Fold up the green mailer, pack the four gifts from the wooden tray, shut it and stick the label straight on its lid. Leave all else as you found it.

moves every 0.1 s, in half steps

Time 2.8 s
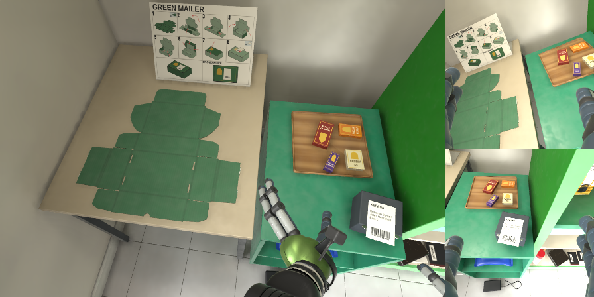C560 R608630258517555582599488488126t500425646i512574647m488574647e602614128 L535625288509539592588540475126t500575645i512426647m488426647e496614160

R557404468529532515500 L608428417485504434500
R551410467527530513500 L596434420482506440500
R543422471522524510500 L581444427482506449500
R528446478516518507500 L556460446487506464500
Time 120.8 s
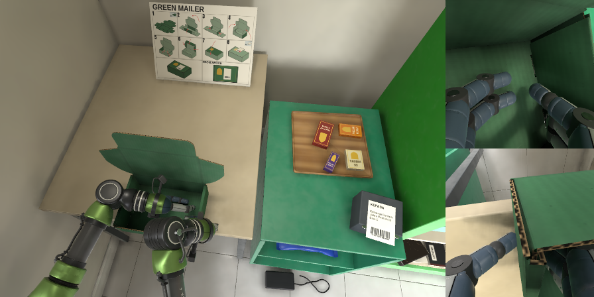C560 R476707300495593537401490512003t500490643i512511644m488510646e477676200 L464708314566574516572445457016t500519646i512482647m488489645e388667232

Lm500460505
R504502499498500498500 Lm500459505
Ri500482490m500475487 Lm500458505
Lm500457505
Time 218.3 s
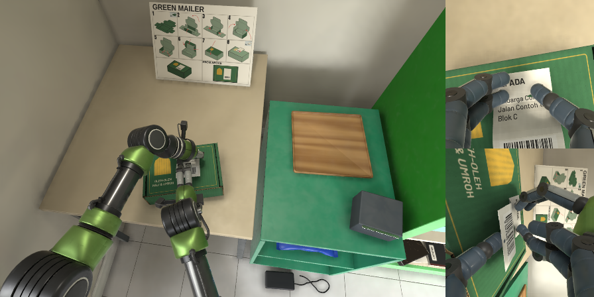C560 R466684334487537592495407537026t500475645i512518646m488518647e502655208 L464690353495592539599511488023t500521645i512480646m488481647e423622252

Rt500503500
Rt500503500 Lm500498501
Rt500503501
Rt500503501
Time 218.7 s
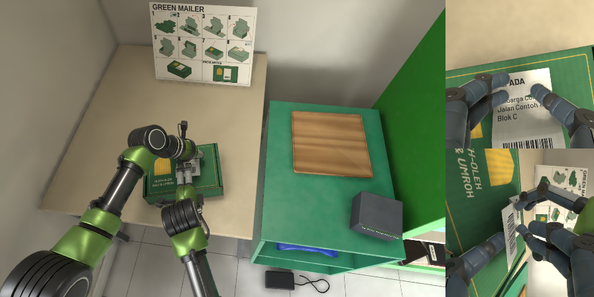C560 R466684334487537592495407537023t500478645i512518646m488518647e502655209 L464690353495592539599511488023t500521645i512480646m488481646e423622252

hold
R500500502t500502500
hold
Lm500498502
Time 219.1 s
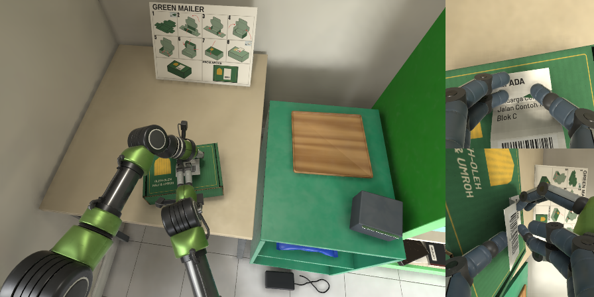C560 R466684334487537592495407537021t500480646i512518646m488518647e502655209 L464690353495592539599511488023t500521645i512480646m488480646e423622252

hold
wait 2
L497516496
R501500496
R502498491t500500499 Lm500497501
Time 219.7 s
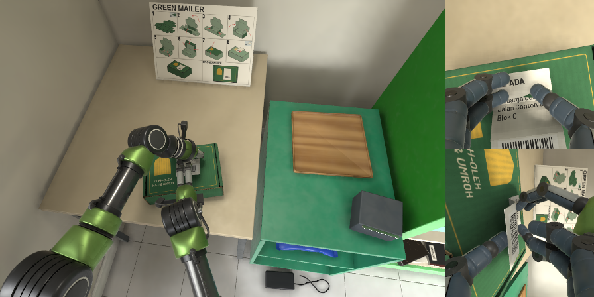C560 R466684334487537592495407537020t500481646i512518646m488518647e502655209 L464690353495592539599511488023t500521645i512480646m488481646e423622252

R503498485
R503496483 Lt500503502m500497502
R504496479 L497516496m500497502
R504492471t500503499 Lt500504502
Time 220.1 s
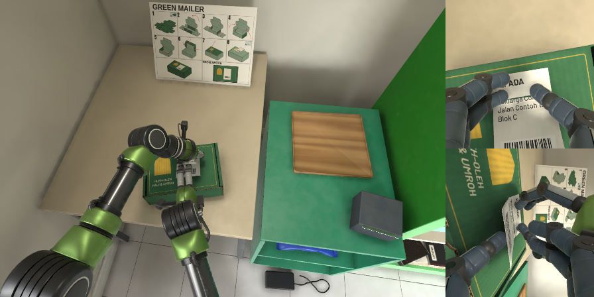C560 R466684332487537592495407537024t500477646i512518646m488518647e503656207 L464690353495592538599510487023t500520645i512480646m488480647e423622252

R505492456
R507492442t500506498
R508494437
R507494444t500507497 Lt500505501
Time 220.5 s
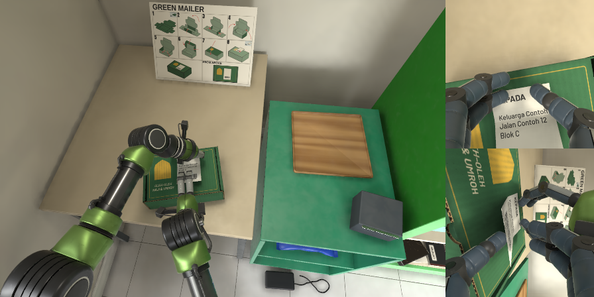C560 R467683325487537592495407537023t500478646i512518646m488518647e505657201 L464689353496592539599510487023t500521646i512480646m488480647e423622252

R504496460t500505498 Lt500504501m500498501
Rt500501500
Rt500498501 Lm500498500
Rt500498501
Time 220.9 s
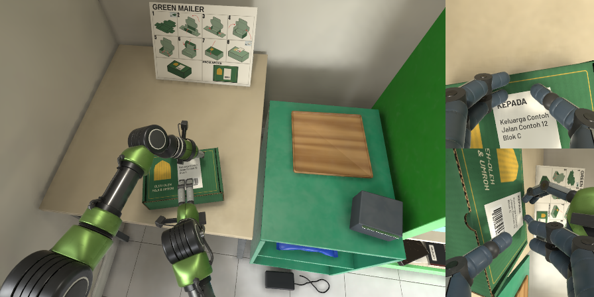C560 R468683320487537592495407537019t500482645i512518646m488518647e506658197 L464689353495592539599510487024t500521645i512480646m488479647e423622253

hold
Lm500499500
R509492496502500502500t500491500i500509500m500509499 L495512495
R531482490504500501500t500483500i500517500m500517499 L495504495t500505502
R557466480508500500500t500481500i500519500m500519499 L496498482
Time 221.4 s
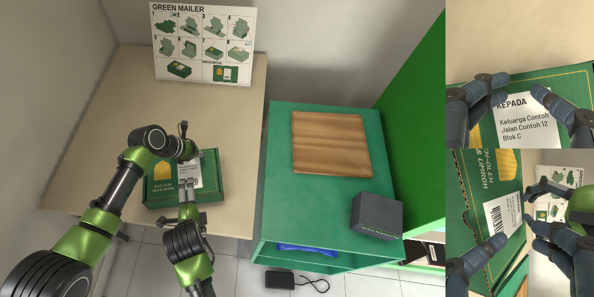C560 R469682320487537592495407536033t500474645i512524646m488524647e507658195 L464689353496592539599510487024t500521645i512480646m488479647e423622252

R582450473513500502500m500514500 L501496463m500501500
R599440466515500501500i500507500 L505496442t500503501
R607434464515500503500 L506496429
R601438465515500501500 L507498431
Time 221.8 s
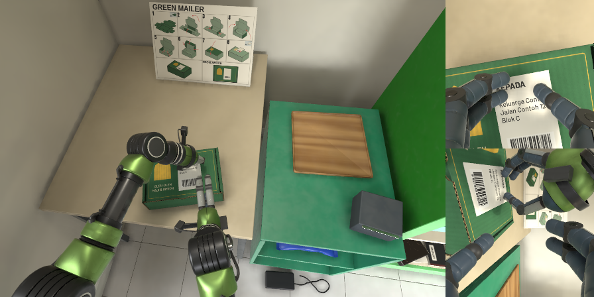C560 R484673316486530594496405530059t500461645i512537646m488537646e511659186 L464689346495592538599510487027t500525647i512480646m488480647e422631245

R586448471513502502500 L505504442t500498499
R561462480510502500500 L502512459t500497499
R535478489 L499518476t500497499
L500516490t500498499
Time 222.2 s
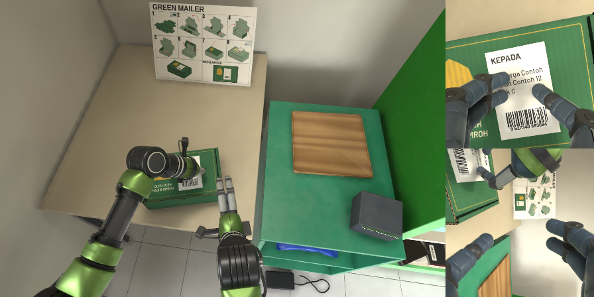C560 R496666312486524596497403524060t500461645i512537646m488538646e511659180 L465690339495592539599510487025t500522646i512480646m488480647e421637238

L499516494t500499500
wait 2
Lm500501500
hold
L495510495m500502500
L495502495
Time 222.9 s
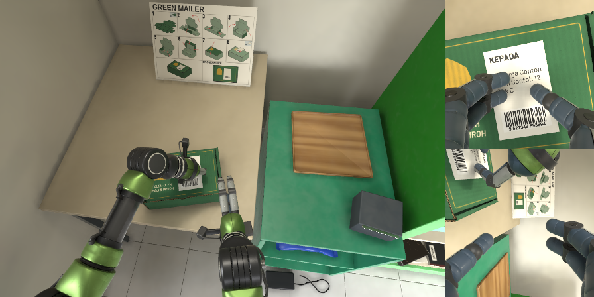C560 R497665312487524596497403524060t500461645i512537646m488538646e511658180 L466690339495592539599510488024t500521645i512480646m488479647e421637238

L496496482
L500492461m500502500
L505494446t500501501m500501500
L507502444t500501500m500499500
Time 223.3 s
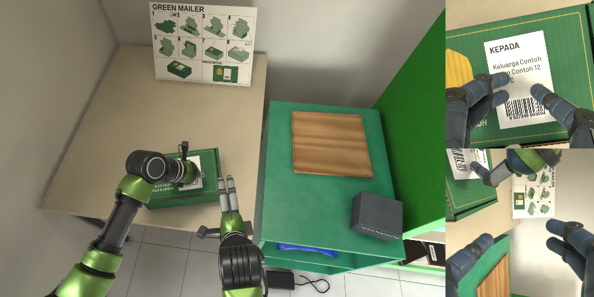C560 R497665312487524596497403524060t500461645i512537646m488538646e511659180 L466689334495592538599510487023t500521646i512480646m488481647e420640234

L505510456m500499500
L501516475
L500516490
hold
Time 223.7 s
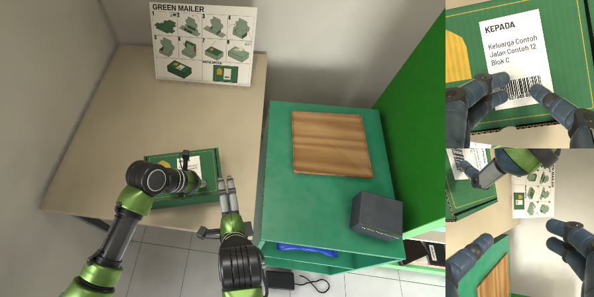C560 R497665312487524596497403524060t500461645i512537646m488538646e511658180 L467690329495592539599510488023t500520645i512480646m488480646e420643229

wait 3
Lt500502501
hold
hold
Lt500503502m500501501
hold
R498498498
Lt500504501
Lt500504501m500502500
hold
Lt500504501
hold
Lt500505501
L497506496
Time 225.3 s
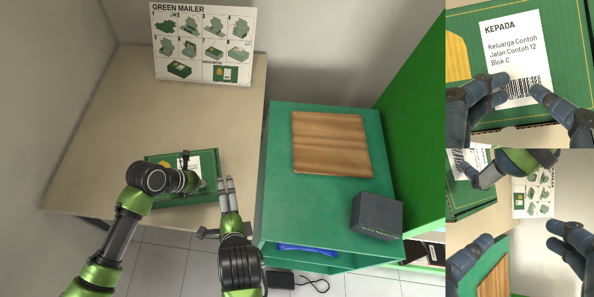C560 R497665312487524596497403524060t500461645i512537646m488538646e511659180 L467690329495592539599510488023t500520645i512480646m488480647e420643230

L497490496
L495470493t500514501i500491500m500492500
L488444490502502500500t500524500i500483500m500481500
R499498496 L467428476507502496500t500517500i500483500
